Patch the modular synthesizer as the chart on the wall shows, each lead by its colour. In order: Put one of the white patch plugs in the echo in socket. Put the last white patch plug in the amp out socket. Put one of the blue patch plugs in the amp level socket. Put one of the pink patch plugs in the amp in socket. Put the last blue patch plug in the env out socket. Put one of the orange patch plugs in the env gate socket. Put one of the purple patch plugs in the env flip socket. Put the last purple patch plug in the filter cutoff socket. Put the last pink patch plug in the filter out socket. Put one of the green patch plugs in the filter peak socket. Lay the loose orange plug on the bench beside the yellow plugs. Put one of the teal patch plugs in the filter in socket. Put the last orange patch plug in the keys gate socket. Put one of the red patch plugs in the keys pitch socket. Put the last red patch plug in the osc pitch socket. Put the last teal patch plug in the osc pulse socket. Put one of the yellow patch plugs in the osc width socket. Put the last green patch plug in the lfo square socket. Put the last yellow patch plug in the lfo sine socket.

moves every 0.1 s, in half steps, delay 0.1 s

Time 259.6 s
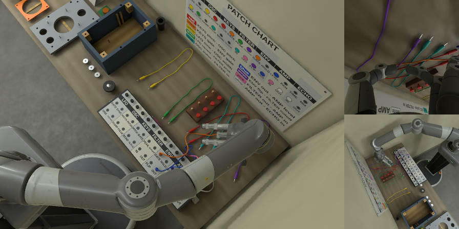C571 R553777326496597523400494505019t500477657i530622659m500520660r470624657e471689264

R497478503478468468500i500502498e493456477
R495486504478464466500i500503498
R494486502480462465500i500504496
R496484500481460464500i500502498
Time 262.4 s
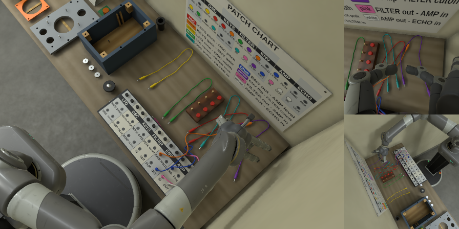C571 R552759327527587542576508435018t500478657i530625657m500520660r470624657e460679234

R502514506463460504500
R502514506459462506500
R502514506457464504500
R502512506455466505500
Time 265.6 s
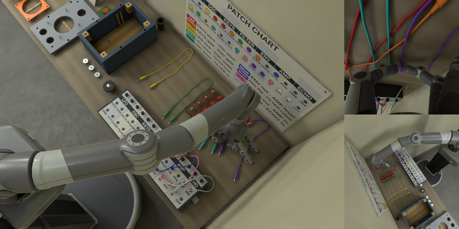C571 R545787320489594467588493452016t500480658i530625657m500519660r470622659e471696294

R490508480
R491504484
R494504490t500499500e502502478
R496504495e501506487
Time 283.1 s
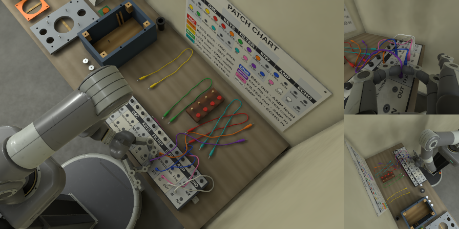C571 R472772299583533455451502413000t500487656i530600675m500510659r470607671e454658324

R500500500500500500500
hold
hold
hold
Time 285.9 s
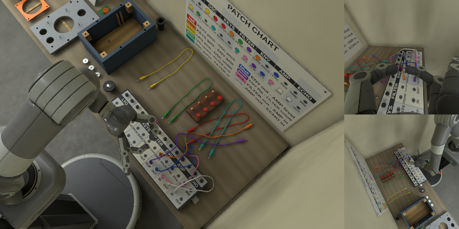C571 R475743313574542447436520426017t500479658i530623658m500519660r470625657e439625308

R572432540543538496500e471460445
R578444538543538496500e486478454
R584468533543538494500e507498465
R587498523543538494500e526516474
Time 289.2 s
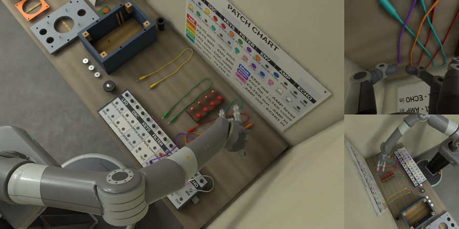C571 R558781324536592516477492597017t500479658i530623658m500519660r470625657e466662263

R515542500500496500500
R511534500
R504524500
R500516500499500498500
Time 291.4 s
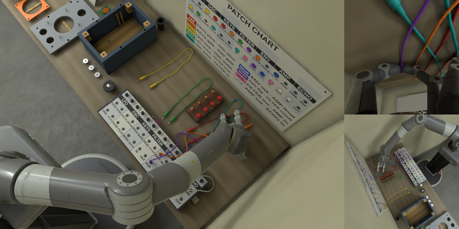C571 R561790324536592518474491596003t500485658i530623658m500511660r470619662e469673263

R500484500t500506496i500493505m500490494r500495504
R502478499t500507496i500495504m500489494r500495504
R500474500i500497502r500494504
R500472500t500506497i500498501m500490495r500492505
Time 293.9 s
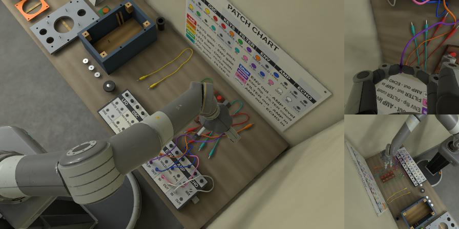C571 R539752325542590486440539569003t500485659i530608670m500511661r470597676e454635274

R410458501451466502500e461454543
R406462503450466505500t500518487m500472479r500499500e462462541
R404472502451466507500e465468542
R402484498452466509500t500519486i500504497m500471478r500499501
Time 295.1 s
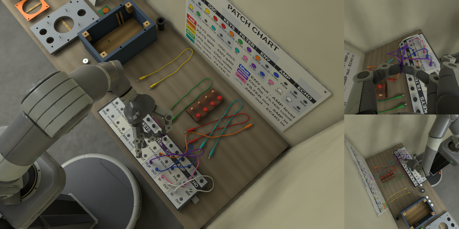C571 R484746319558559444419540458003t500485659i530608670m500511661r470595676e440625305

R464538491450472509500e515564580
R475538491451474507500e512570579
R488544492463480504500e511570566
R499550492477488503500e515564548
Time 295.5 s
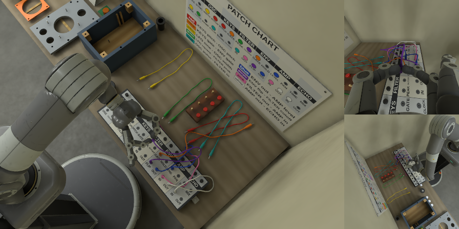C571 R473755317568539439431508428003t500485659i530608670m500511661r470595676e444638322

R503546492t500518487i500499500m500473480r500499500e514554529
R504536494498500501500t500515490i500498501m500477485r500496501e510538515
R501520497500500500500t500512492i500498501m500482489r500496501e510520503
Rt500510493i500495503m500485491r500498501e504506499
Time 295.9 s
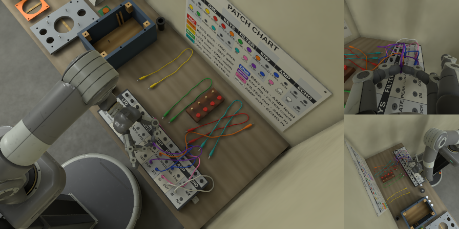C571 R473764315571533438435499424003t500485659i530607671m500511661r470594677e446650329

Rt500510494r500501500
Rr500502499
hold
hold
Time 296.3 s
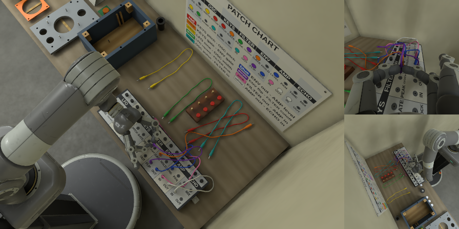C571 R473766315572533438435499424003t500485659i530602673m500511661r470592677e447651329

R500512500501500502500
R498522501503500503500
R500522500503500503500
R501516497i500500499r500501500
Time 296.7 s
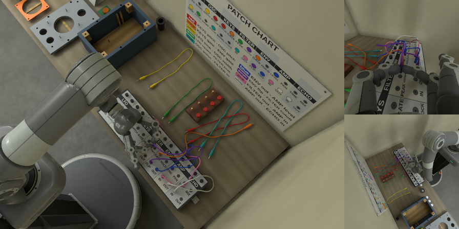C571 R473768315571535439435499424003t500485659i530602674m500511661r470593677e448652329

R501514497
R502512499i500499500r500501500
R502508499i500495502
hold
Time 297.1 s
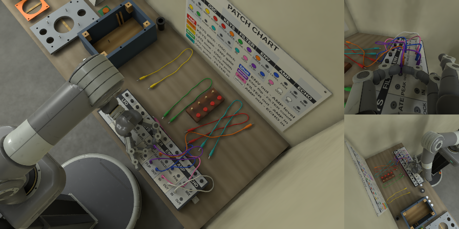C571 R474771315571535439435499424003t500485659i530601673m500511661r470595676e449655330

R500504500t500512492i500495502m500482489
R500506500t500514491m500480487
R500506500t500515490m500477485e506508498
R500506500t500517488m500475482e506508498
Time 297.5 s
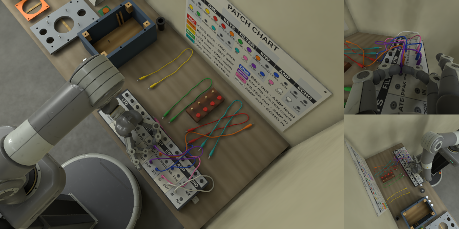C571 R474772315571535439435499424003t500485659i530595676m500511661r470595676e449656330

R500506500t500519487m500472480e503508501
R498508501m500471479
R500508500t500519486
R500508500
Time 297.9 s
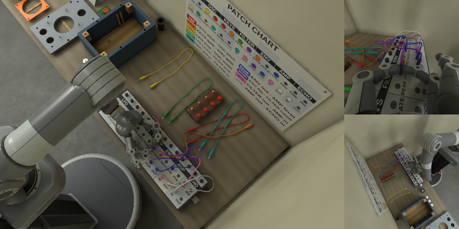C571 R474773315571535439435499424003t500485659i530595676m500511661r470596676e449657330

R500508500
hold
hold
R500500500500500500500
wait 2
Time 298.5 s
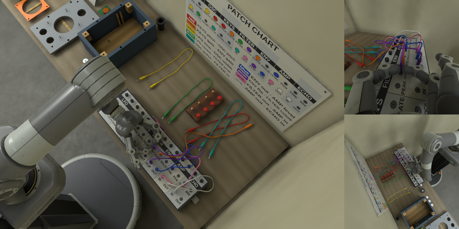C571 R474773315571536439435498424003t500485659i530595676m500511661r470596676e449657330

hold
Rt500512492m500481488r500499500
Rt500502499m500496499r500499500
Rt500499500m500501500r500501500
Rt500497500m500503500r500501500
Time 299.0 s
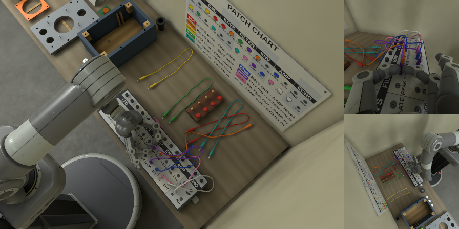C571 R474773315571535439435498424003t500485659i530595676m500511661r470596676e449657330

Rt500496500m500504500
Rt500495500i500505497m500506500r500504498
Rt500498499i500516492r500515491
Ri500517490m500502499r500520488
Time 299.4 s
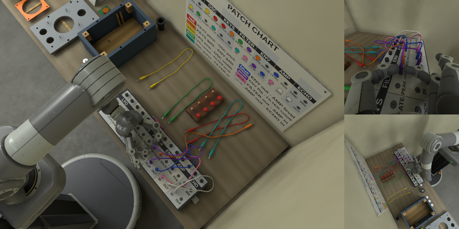C571 R474773315571535439435499424010t500481659i530596675m500515661r470598675e449657330

Rt500501499i500519488r500517489
Ri500515489r500513490
R502498499503500501500i500510492
R505496496506500504500i500504496r500505496
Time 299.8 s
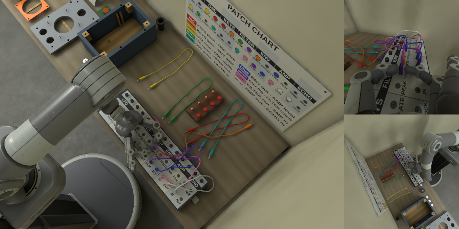C571 R474773315571535439435499424013t500481658i530620661m500517660r470619662e449657330

R506490493509502505500i500504496
R508486493511502506500r500501499
R507486495509500507500i500505496
Ri500505496
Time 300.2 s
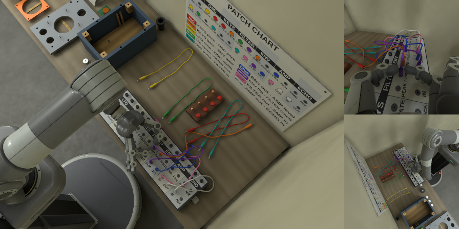C571 R475771314569542441434501425012t500481658i530621660m500516660r470624657e451652324

Ri500503497r500503497
hold
R500500500i500502498
Rt500505500i500502498m500495500r500503497
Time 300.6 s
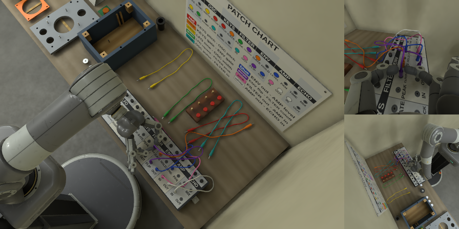C571 R475770314568544442435501424012t500481658i530622659m500516660r470622660e451650321

hold
Rm500495500
Rt500504500i500503497m500495500
Rt500500499m500497499
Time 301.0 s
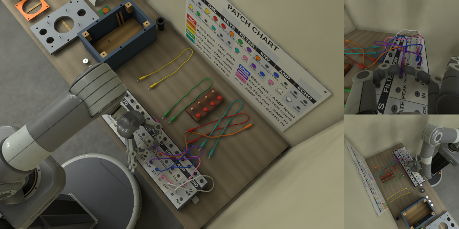C571 R475770313568544442435501424004t500485658i530621660m500512660r470621660e451650321

Rt500508495i500501499m500486492r500501499
Rt500514491i500497502m500476484r500497502
Rt500518489i500494505m500472480r500494505
R500502500i500493505r500493505
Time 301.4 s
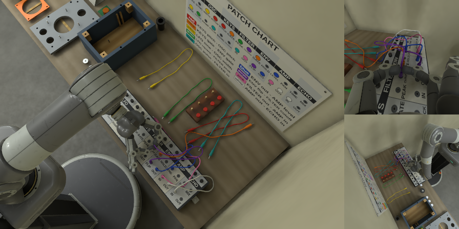C571 R475770313568544442435501424000t500486657i530619662m500509660r470619662e451650321

R500506500i500495504r500495504
R500510500i500496503r500496503e507512497
R500514500i500494504r500494504
R499518498i500497502r500497502
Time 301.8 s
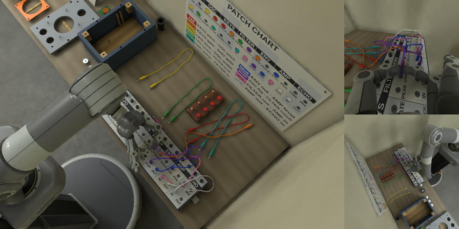C571 R475771313568544442435501424000t500487657i530611668m500509659r470611668e452650321

R499518498500502500500
R499516498i500499501r500499501
R499520498
R499522498i500499500r500499500
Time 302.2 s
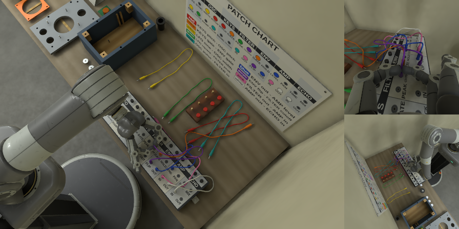C571 R475772313568544441434502425000t500487656i530608670m500510659r470608670e452652321

hold
R497518499
R499510498
R499506498
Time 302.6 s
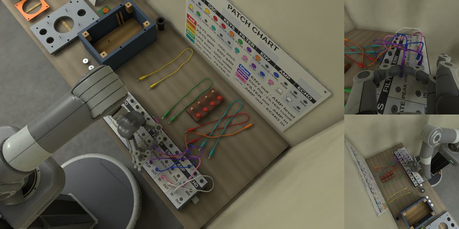C571 R475772313568544442434501425000t500487656i530602674m500509659r470605672e453652321

R499506498
hold
hold
R500500500500500500500
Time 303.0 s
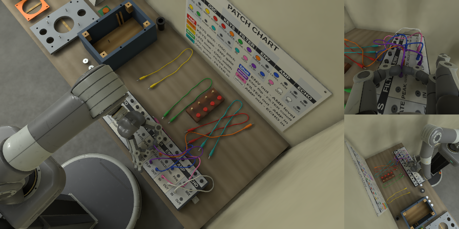C571 R475772313568544441434501425000t500487656i530601675m500509659r470603673e452651321

hold
hold
hold
hold
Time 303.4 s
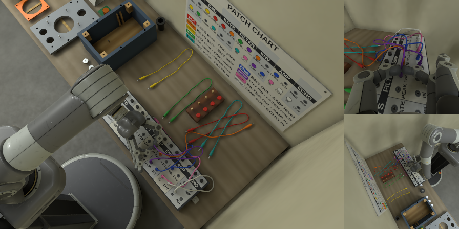C571 R475772313568545441434501425000t500487657i530601675m500509659r470602674e452651321

R500500500500500500500
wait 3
Rt500516490i500508495m500474482r500507496
Rt500508495m500485490r500508495
Rt500498500i500515490m500501498r500519486
Rt500492501i500519485m500509500
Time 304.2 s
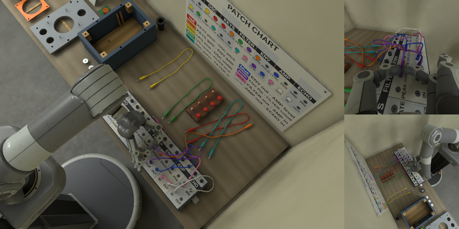C571 R475772313568545441434501425000t500487657i530603674m500509659r470603673e452651321

Rt500492502i500516488m500510501
Rt500493501m500508501r500508493
Rt500497501i500508493m500503501
Rt500499500i500504496r500504496
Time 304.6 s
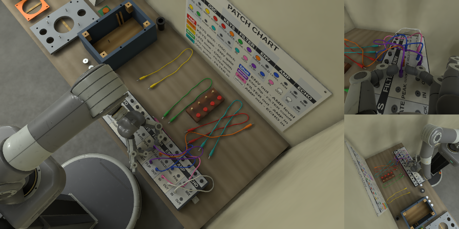C571 R475772313568545441434501425016t500480658i530621660m500519660r470616664e452651321

R495498504i500502498m500499500
R484492513501500497500t500501500
R475478523r500506495
R472454528e473462509
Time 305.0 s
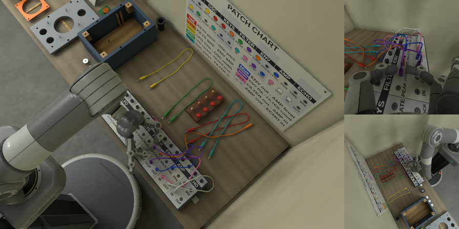C571 R474771315568544442434502425017t500479658i530624657m500519660r470615665e451650323

R485430527499498503500e471442486
R511410522500494504500r500505496e470420456
R533404517499486509500r500505496e467408429
R549420509499470518500r500505496e458404411
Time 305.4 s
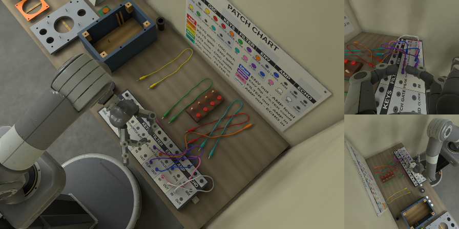C571 R471756321569545443436501423016t500479658i530625657m500519660r470619662e444637319

R558442499500460526500r500504496e447404405
R561460491500458526500e441414407
R563472486501458525500e439428417
R560490478502458527500e448446419
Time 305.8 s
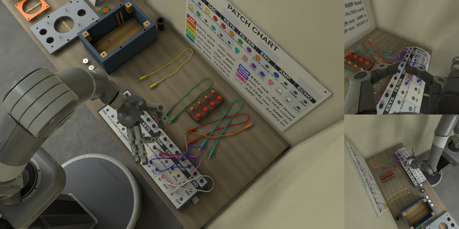C571 R483742321573557462459491409016t500479658i530625657m500519660r470623658e433617300

R555508470502458527500e469466418
R551524460502456527500e484484416
R547534455501454530500e494494416
R541538456501454530500e501504422
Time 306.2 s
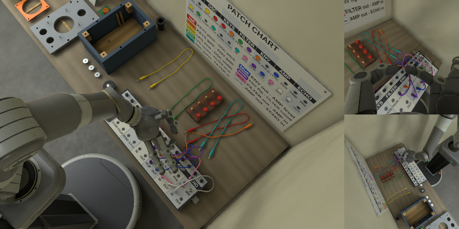C571 R496744316568571485493486401016t500479658i530625657m500519660r470624657e426609282

R533534463503462523500
R525528471503470518500
R522526474500474517500
R520524475500476517500
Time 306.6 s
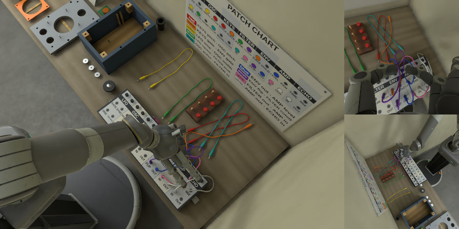C571 R503750309557582502522487403016t500479658i530625657m500519660r470624657e427610269

R519520477501480514500
R516520481501482513500
R513518484500484511500
R511514489501486508500
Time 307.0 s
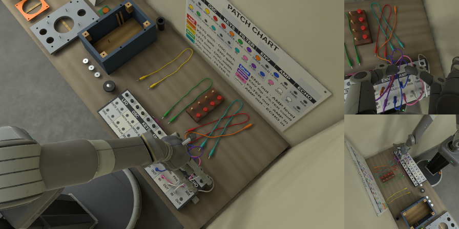C571 R507756303545589512541492409016t500479658i530625657m500519660r470624657e429611270

R510508492500490506500
R510504492498492505500e503504566
R512504491500492504500e507508545
R509510490500490504500
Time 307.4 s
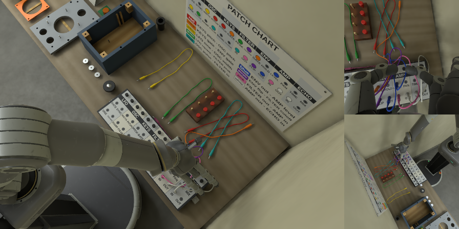C571 R509758301539591516549495413016t500479658i530625657m500519660r470624657e430612285

R515516483499484509500
R523522476500476515500
R517518483499482513500
R505508491
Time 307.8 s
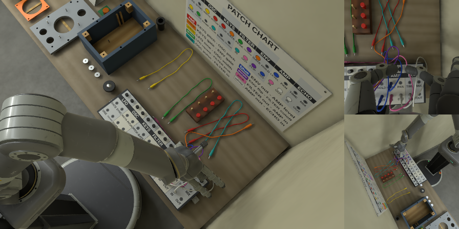C571 R513761298529593521561499421016t500479658i530625657m500519660r470624657e436617289

R499500498500498500500
hold
hold
hold
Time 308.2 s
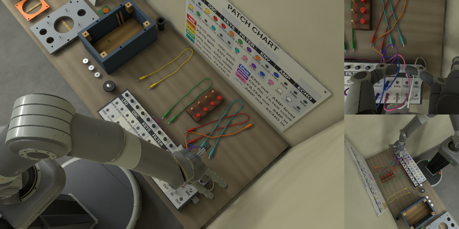C571 R513763297526594522563500423016t500479658i530625657m500519660r470624657e437618290

hold
R498498501
hold
R498500501
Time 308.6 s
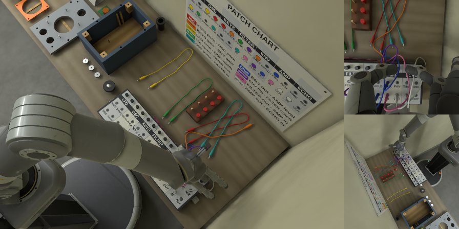C571 R513763297526594522563500423016t500479658i530625657m500519660r470624657e437618290

hold
hold
hold
R506514498
R511528496
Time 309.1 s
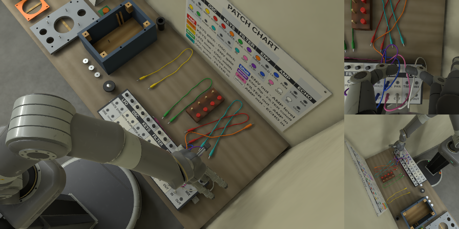C571 R513763297526594522563500423016t500479658i530625657m500519660r470624657e437618290

R517540493
R519544493
R514540497
R510534504
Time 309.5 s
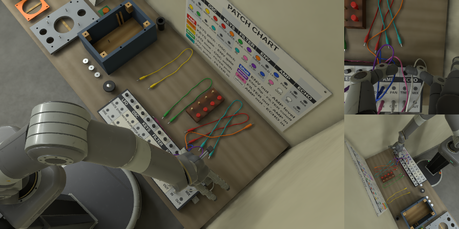C571 R516771295526594522563500423016t500479658i530625657m500519660r470624657e444624288

R509532507
R509532507
R509526505
R504520505
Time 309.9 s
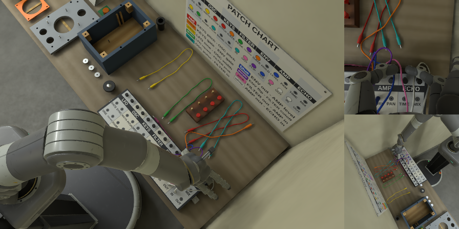C571 R519778297526594522563500423016t500479658i530625657m500519660r470624657e449629287

hold
R500502500
hold
hold
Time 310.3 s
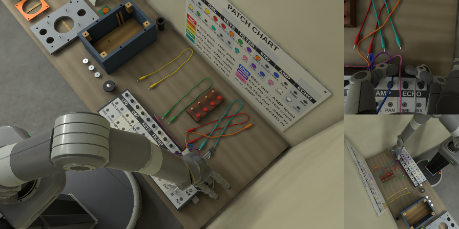C571 R519781297526594522563500423016t500480658i530625657m500519660r470624657e451631286

hold
R503508501t500499500
R504516505
R507522506
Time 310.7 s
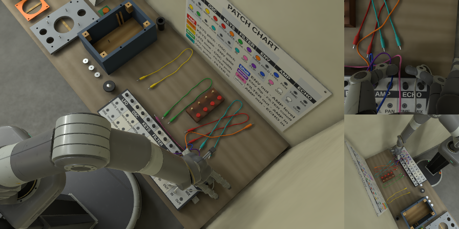C571 R520782297526594522563500422016t500479658i530625657m500519660r470624657e451632286

R507524506
R504522505499498498500
R504516505
hold
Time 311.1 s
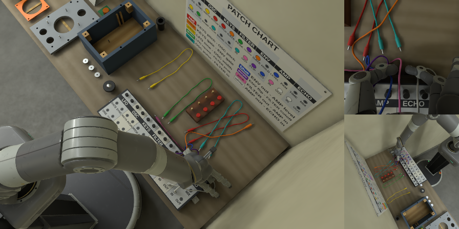C571 R521786299526594522564500423017t500479658i530625657m500519660r470624657e454635286

hold
R500502500
Rt500501500
Rt500504500m500496500
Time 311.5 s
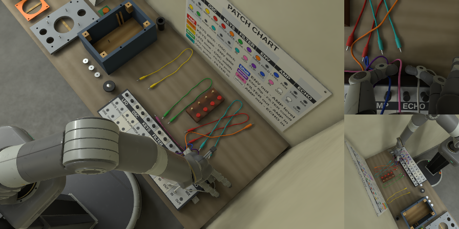C571 R521787299526594522564500423017t500479658i530625657m500519660r470624657e454636285

R500500500t500505500m500495500
Rm500495500
Rt500504500m500495500
Rt500504500m500495500
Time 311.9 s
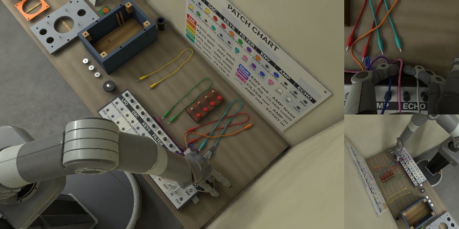C571 R521787299527594522564500423008t500483658i530625657m500514660r470624657e454636285

Rt500504500m500495500
Rt500504500m500495500
Rt500504500m500495500
Rt500505500m500495500
